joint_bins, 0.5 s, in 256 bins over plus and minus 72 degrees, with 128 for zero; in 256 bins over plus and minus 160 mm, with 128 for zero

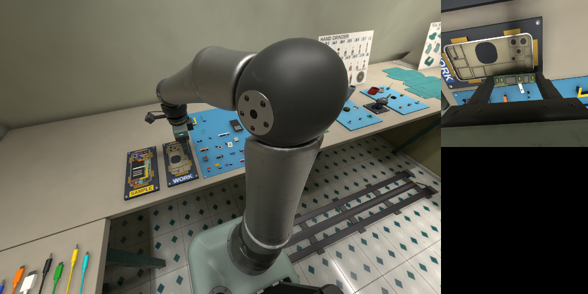R joints -6 6 14 113 -2 61 -67, 428 128 38, 0 0 -100, 100 -5 0, 76. Torso joints 330. Camera 5 124 485, 61 -22 -76, -33 -94 0

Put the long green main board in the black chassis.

126 126 130 132 129 126 127 168 128
